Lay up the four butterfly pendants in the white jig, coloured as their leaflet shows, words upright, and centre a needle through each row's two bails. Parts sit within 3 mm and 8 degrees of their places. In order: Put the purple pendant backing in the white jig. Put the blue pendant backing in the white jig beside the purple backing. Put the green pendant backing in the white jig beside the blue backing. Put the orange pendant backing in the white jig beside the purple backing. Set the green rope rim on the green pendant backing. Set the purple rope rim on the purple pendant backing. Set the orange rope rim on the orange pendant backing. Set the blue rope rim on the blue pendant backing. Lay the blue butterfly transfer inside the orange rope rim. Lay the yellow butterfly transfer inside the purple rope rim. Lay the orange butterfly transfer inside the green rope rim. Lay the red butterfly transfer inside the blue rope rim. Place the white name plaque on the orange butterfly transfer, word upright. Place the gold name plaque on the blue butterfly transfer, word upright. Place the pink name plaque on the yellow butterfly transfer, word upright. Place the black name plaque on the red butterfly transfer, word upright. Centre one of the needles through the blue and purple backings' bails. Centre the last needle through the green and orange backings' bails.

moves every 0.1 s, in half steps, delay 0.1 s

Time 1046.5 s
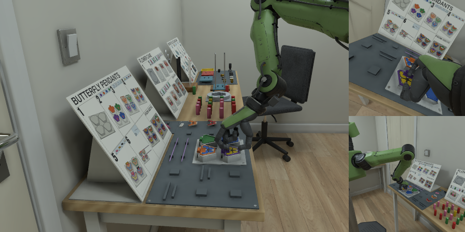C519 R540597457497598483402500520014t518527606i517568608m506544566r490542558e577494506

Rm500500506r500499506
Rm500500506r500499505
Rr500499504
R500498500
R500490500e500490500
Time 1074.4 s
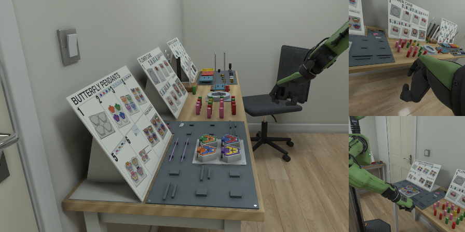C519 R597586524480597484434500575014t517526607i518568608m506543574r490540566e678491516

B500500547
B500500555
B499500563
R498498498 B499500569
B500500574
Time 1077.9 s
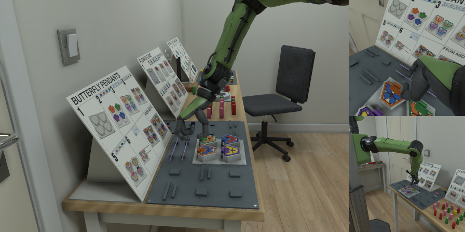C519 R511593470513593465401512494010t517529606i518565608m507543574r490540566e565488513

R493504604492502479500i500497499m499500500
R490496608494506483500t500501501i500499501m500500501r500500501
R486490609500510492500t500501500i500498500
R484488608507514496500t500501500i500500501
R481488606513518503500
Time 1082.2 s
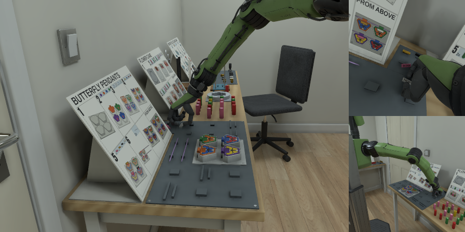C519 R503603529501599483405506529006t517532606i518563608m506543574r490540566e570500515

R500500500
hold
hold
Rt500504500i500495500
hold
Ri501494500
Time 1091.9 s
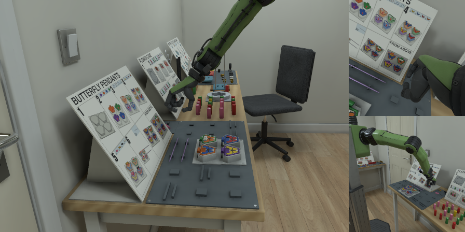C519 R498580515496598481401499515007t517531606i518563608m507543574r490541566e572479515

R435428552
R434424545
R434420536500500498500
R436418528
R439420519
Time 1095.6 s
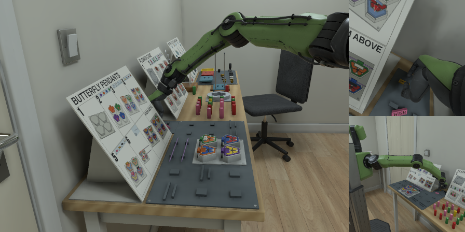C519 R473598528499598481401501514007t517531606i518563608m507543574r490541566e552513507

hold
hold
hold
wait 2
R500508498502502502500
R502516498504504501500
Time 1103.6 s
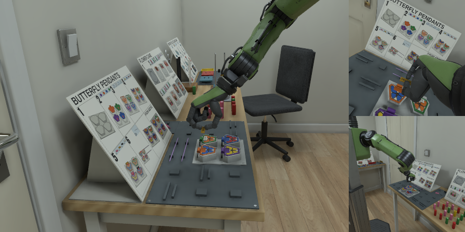C519 R518581461491598485402494520001t518535606i519556608m507545563r489543555e590502514

R500526500e502530500
R500542498e507548496
R500548498e509556496
R500546498e507552496
R500538498e494536501
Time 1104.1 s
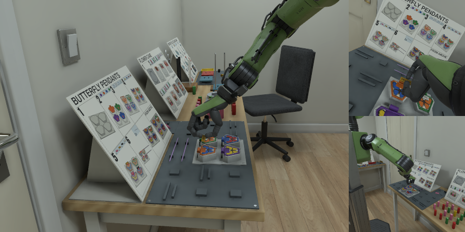C519 R518591461490598485402493520001t518535606i519556608m507545563r489543555e592514513

R500522500e485516505
Re489502504
R500500500
hold
hold
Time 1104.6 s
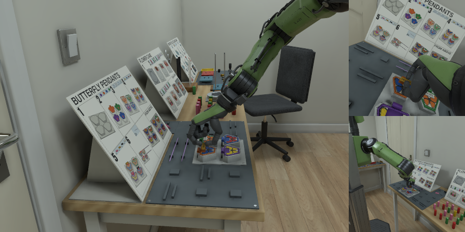C519 R518595461490598485402494520001t518535606i519556608m507545563r489543555e591516514

hold
hold
hold
hold
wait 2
R500506500
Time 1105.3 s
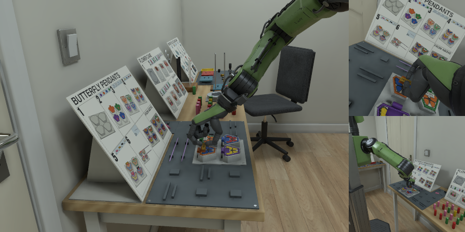C519 R518595461490598485402494520001t518535606i519556608m507545563r489543555e591516514

R500510498498500500500
R500510498
R500508498
R498504500500500500500
hold
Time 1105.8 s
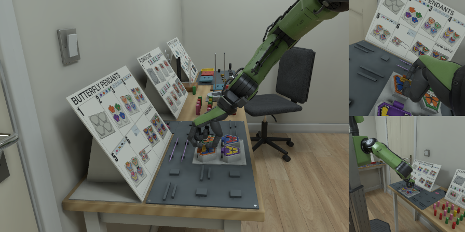C519 R518597461490598484402493520001t518535606i519556608m507545563r489543555e594519512

hold
hold
Rt501502499i500498499
Rt500501500i500499500
Rt500498500i500502500
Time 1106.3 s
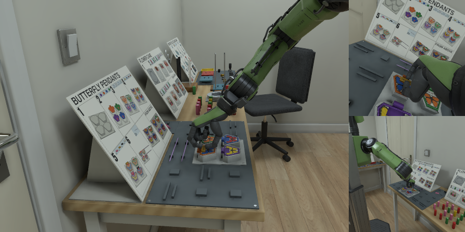C519 R517597461490598484402493520001t518535606i519556608m507545563r489543555e594519512

Rt500497500i500503500
Rt500497500i500505500m500500501r500500501
Rt500499500m500499505r500498505
Ri499502500m500498507r501497506
Ri499501500m500499507r501498507
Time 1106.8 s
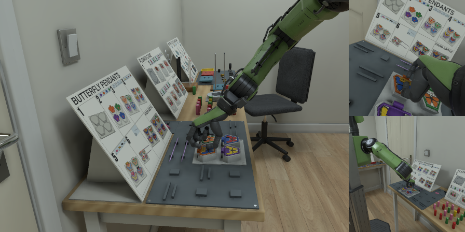C519 R517597461490598484402493520005t518532606i519561608m507543568r490541560e594519512

Rm499500506r500499506
Rr500500504
Rm500500502
Rm500501501
Rr500500501
R500496498
R500488498m500500501e498488500
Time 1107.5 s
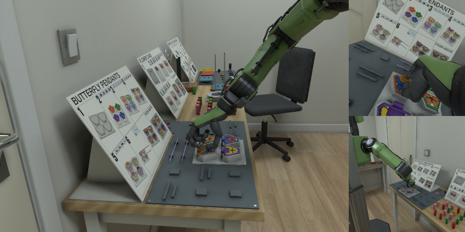C519 R517597461490598484402493520005t518532606i518562608m506544573r490540566e593519513

R500480500e500480500
R500482500e502484500
R502494500
hold
hold
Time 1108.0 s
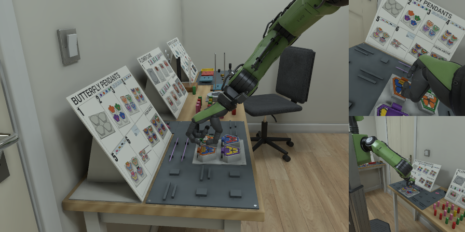C519 R518594461490598484402493520005t518532606i518562608m506543574r490540566e594516512

hold
hold
R488500513498494500500t500498500i500502500
R477504527496488499500
R467508540491480498500
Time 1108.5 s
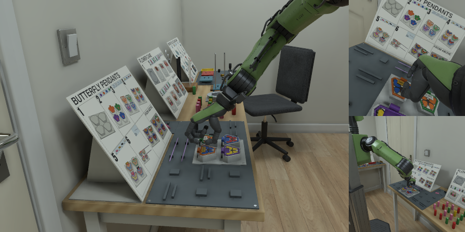C519 R515594464491598482402494516007t518531606i518563608m506543574r490540566e589511514

R465510546489476494500
R464504551488474492500
R465498556490474492500
R464490563490476490500
R463478567491476488500
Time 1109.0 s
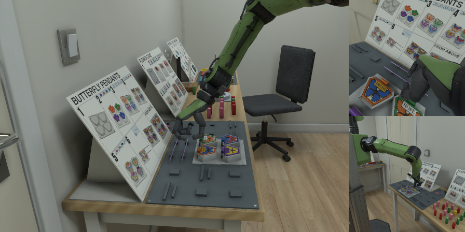C519 R506595478503596471400501493008t518530606i518564608m506544574r490540566e572494515

R459466570494476489500
R458456574496478491500
R459446576496482493500
R463438577497484496500
R467434576500486500500
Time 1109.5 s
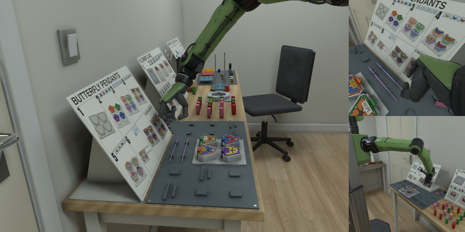C519 R496582498516594469404508474008t518530606i518564608m506544574r490540566e560484511

R469432576502488502500
R473430575505490503500
R479430574506492507500
R485432575504494511500
R493436573506496511500
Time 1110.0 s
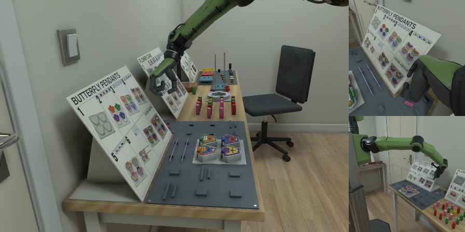C519 R489563519513596474406504466008t518530606i518564608m506544574r490540566e557481510

R500452559506498509500
R502466540505498505500
R502482520
hold
R500500500500500502500
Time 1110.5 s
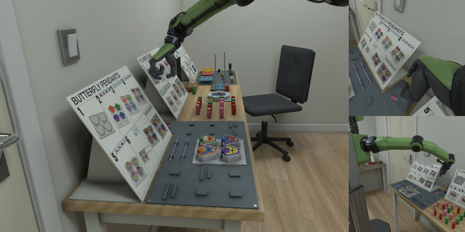C519 R489555529509597477406501465008t518530606i518564608m506544574r490540566e557481510

hold
R500500500500500500500
hold
R500506498
R500516500e500516500
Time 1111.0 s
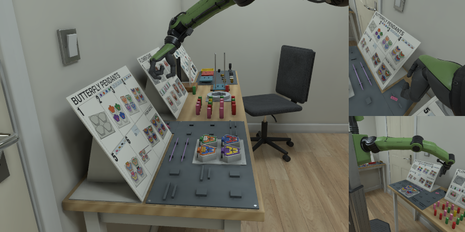C519 R489556529509597477406500465008t518530606i518564608m506544574r490540566e557481510

R500528500e500528500
R500540500e500538500
R500550500e502546502
R500556500e502548502
R500554500e502546502
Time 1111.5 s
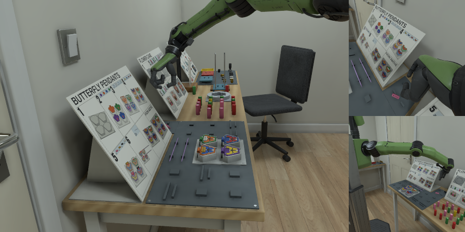C519 R489568529509597477406500465008t518530606i518564608m506544574r490540566e557492510

R498550500e502546500
R498544502e500544500
R498546500e500544500
R498546500e500544500
R498544500e500544500
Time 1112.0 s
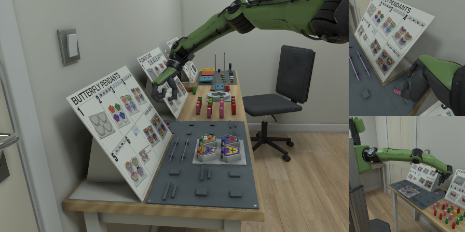C519 R489581529509597478406500465008t518530606i518564608m506544574r490540566e557504510

R498544502e500544500
R498544500e500544500
R498546500e500544500
R498546500e500544500
R498546500e500544500
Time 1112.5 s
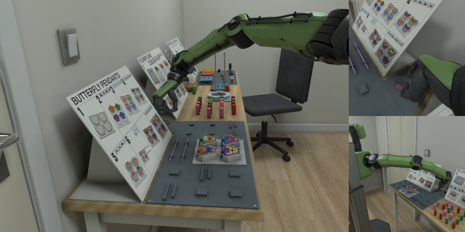C519 R489593529509597478406500465008t518530606i518564608m506544574r490540566e557517510

R500542502e500544500
R500532502e498542498
R498520500e498528498
hold
hold
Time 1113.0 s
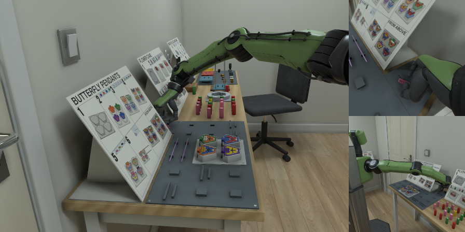C519 R489600529509597477406500465008t518530606i518564608m506544574r490540566e557525510

hold
hold
hold
hold
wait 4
R502508500500502500500
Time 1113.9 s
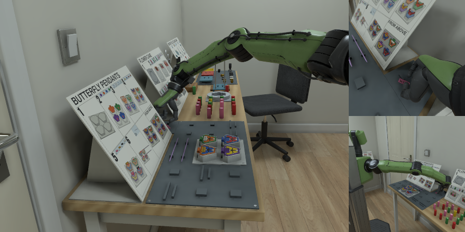C519 R489600529509597477406500465008t518530606i518564608m506544574r490540566e557525510

R502514500502504500500
R502514500
R500510500502502502500
R500506500
hold
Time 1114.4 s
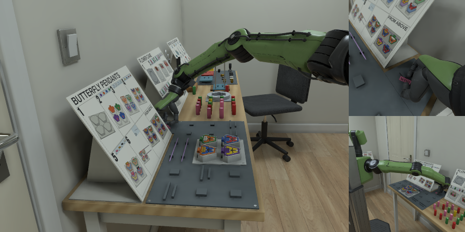C519 R489603529508597478406500467008t518530606i518564608m506544574r490540566e558526510

hold
Rt499504500i500496500
Rt499505500i500495500
Rt500504500i501495500
Ri501495500
Rt500501500i500495500
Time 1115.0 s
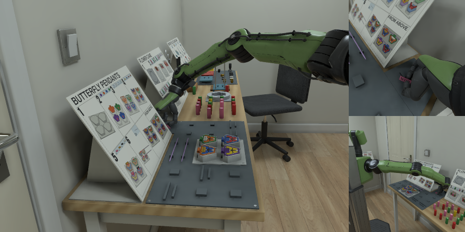C519 R489603529508597478406500467001t518535606i519558608m506543574r490540566e558526510

Rt500501500i500495500
Rt500498500i500499500
Rt500501499i500497498m500500499r500500499
Rt501503499i501497498m500500497r500500497
hold
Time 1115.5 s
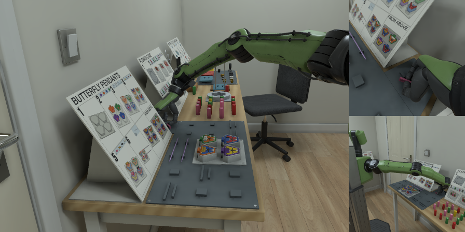C519 R489603529508597478406500467000t518536606i519554607m506543573r490540565e558526510

Rt500502499m500500497r500500497
Rt500502499i500497499m500500497r500500497
Rm500500497
Rm500500497r500501498
R505500505t500503499r500501498
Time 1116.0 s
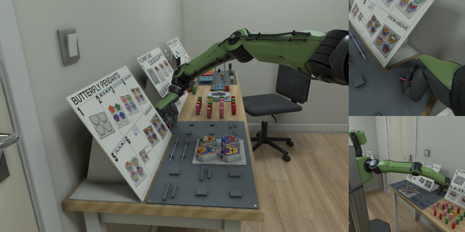C519 R489603529508597478406500467000t518536606i519553607m506544568r490540561e558526510

R508500511m500501498
R509500512r500501499
R509498512
R506498509500500500500
hold
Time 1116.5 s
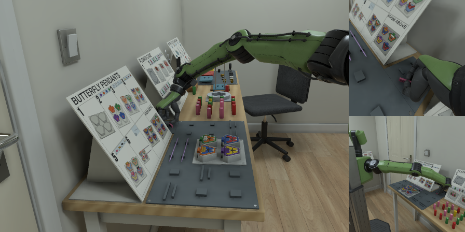C519 R491603532508597478406500467000t517536606i519553607m506545566r490542559e559527511

hold
hold
R497500496t500502499i500499499
R493498495502500500500t500499500i500499500
R493498495t500498500i500502500
R493498497t500497500i500503500
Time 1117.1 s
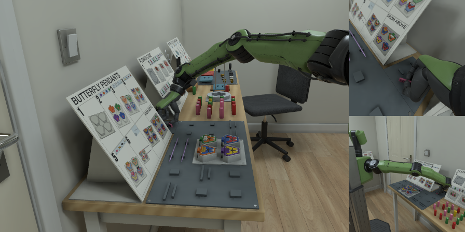C519 R490603531508598479406501467000t517535606i519553608m506545566r490542559e558526510

R493498497500502502500t500496501i499505500
R493496497t500496500i499507500m500500502r500499503
R493498495t500498500i499506500r500499505
R493498495m500500502r500499505
Rm500500502r500499504
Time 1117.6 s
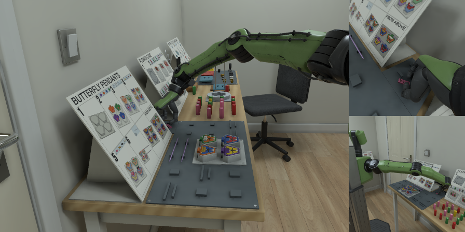C519 R488602531507598479405500468007t517531606i518561607m506545568r490541563e558526510

R498498500m500500502
Rm500500502
Rm500500502
Rm500500502
Rm500500502
Rm500500502
hold
Rm500500502
hold
R504500499502494502500m500499501
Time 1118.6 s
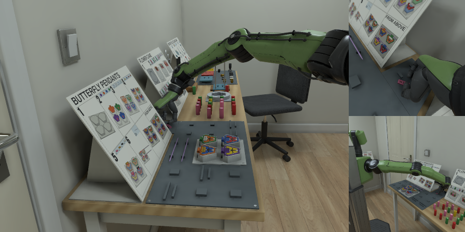C519 R488602531507598480405500468007t517531606i518562608m507544574r490540566e558526510

R508502498504488501500
R508504498504488501500
R505502497504490501500
R505504497502492502500
R504504497502496502500
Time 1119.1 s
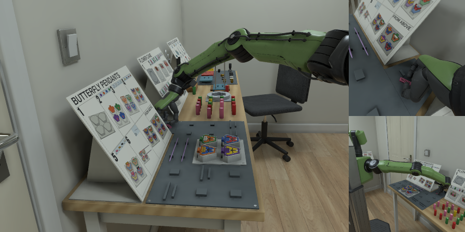C519 R490603530507598484409500459006t517531606i518562608m507543574r490540566e557526510

R502504500502498500500
hold
hold
Rt500503500i500497500
Rt500505500i500495500
hold
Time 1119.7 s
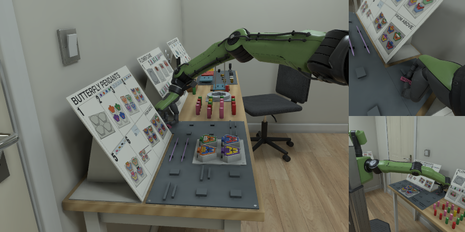C519 R490603530507599484409500459003t517533606i518560608m507543574r490540566e557526510

Ri500495500
Rt500502500i500495500
Rt500498499i500499499
Rt501501498i501498498m500500498r500501499
Rt501503497i501497497m500500497r500500497
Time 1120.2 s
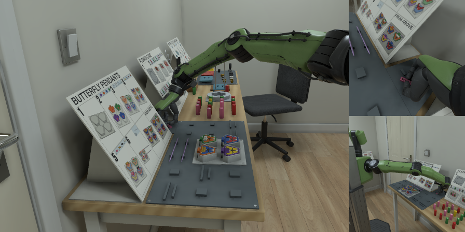C519 R490603530507599484409500459000t517534606i519556607m507543574r490540566e557526510

Rm500500497
Rt500504498i500496498m500500497r500500497
Rm500500497r500500497
Rm500500497
Rm500500497r500500497
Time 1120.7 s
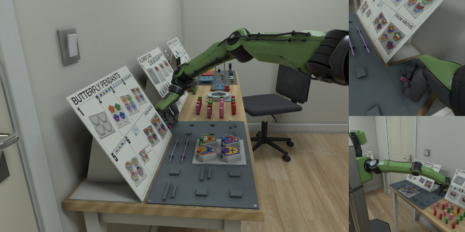C519 R490604530507599484409500459000t518535606i519557607m507543569r490540561e557526510

Rm500500497
R500496500m500500497r500501497
R500490500e500490500
R500482498m500501498r500501498e500480500
R500474498e502474500
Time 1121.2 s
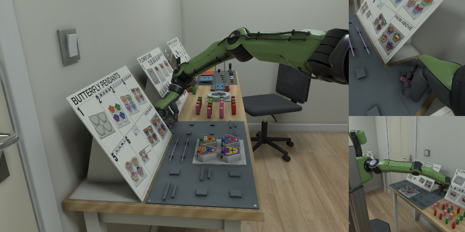C519 R490601530507599484409500459000t518535606i519557607m507544565r490541557e557524510

R502468500e502468500
R502462500m500501499r500501499e502462500
R502456500e500458500
R500452498e500456500
R500444498e498454498
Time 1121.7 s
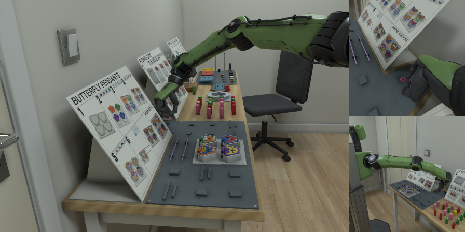C519 R490591530507598484409500459001t518535606i519556607m507545563r490542556e557513510

R500444498e498454498
R502448500e500454500
R502454500e500456500
R502454498e500456500
R502454498e500456500
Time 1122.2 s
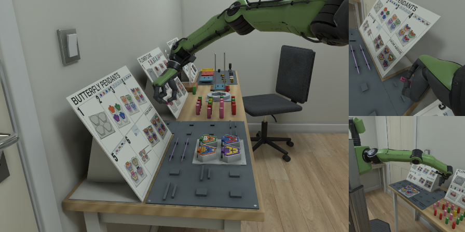C519 R490577531508598484409500458001t517535606i519556607m507545563r490542556e557501510

R502454498e500456500
R502454498e500456500
R502454498e500456500
R502454500e500456500
R502452500e500456500
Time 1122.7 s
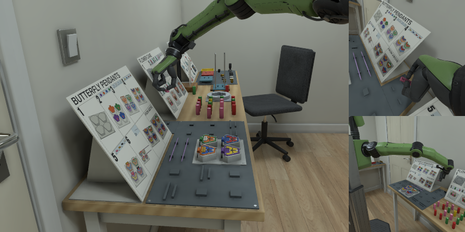C519 R490565530508598484409500458001t517535606i519556607m507545563r490542556e557488510

R502452498e500456500
R502452498e500456500
R502454498e500456500
R502454498e500456500
R502454498e500456500
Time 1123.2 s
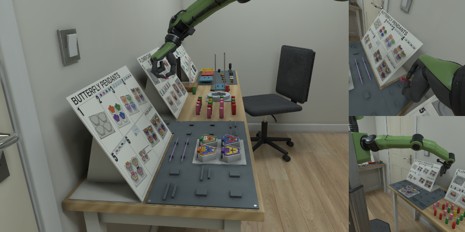C519 R490552530508598484409500458001t517535606i519556607m507545563r490542556e557476510

R502452500e500456500
R502452500e500456500
R502450498e500454500
R502452498e500456500
R502454498e500456500
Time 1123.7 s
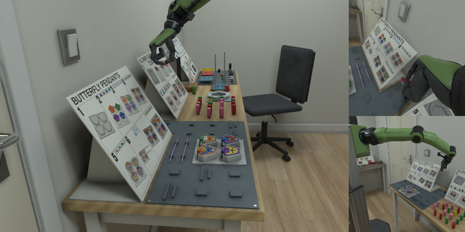C519 R490540530508598484409500458001t517535606i519556607m507545563r490542556e557463510

R502454498e500456500
R502454498e500456500
R502452498e500456500
R502452498e500456500
R502452500e500456500
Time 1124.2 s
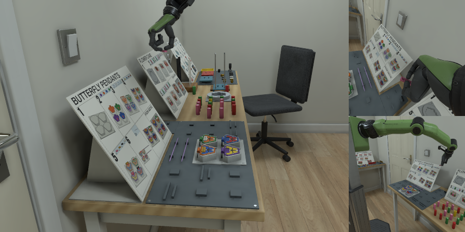C519 R490527530508598484409500458001t517535606i519556607m507545563r490542556e557451510

R502452500e500456500
R502454498e500456500
R502458498e500456500
R502466498e502458502
R500474500e502468502
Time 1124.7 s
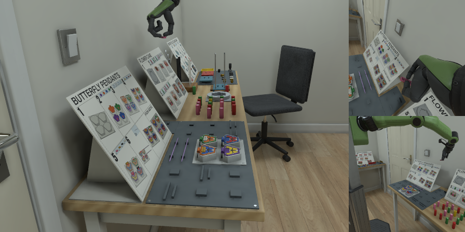C519 R490516530507598484409500458001t517535606i519556607m507545563r490542556e557439510

R500480500e500480500
R500488500e500488500
hold
hold
hold
R500500498
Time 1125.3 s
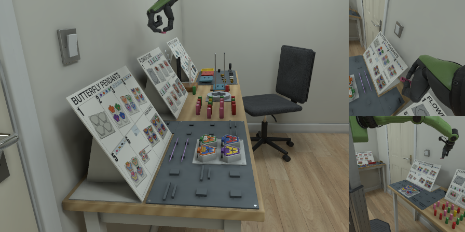C519 R490514530507599484409500459001t517535606i519556607m507545563r490542556e557436510

R507520492498502502500
R517544482496504503500
R527568472493506506500
R535582462493508508500
R540590455493510508500
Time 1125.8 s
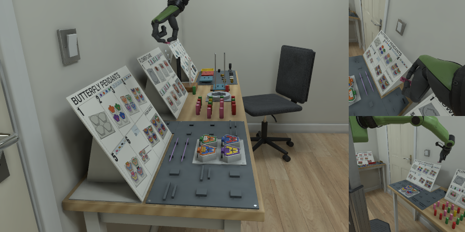C519 R495527524503598480407495463001t517535606i519556607m507545563r490542556e564441513

R541590451494512509500
R540586445494514509500
R539582441496516509500
R540582436498516509500
R541580434498518509500
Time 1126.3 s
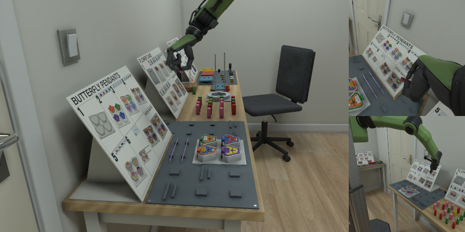C519 R505551509493597476404487475001t517535606i519556607m507545563r490542556e580456516

R543576432499520506500
R542572428501520504500
R544570425501522504500
R543568424502522502500
R545566421504522497500
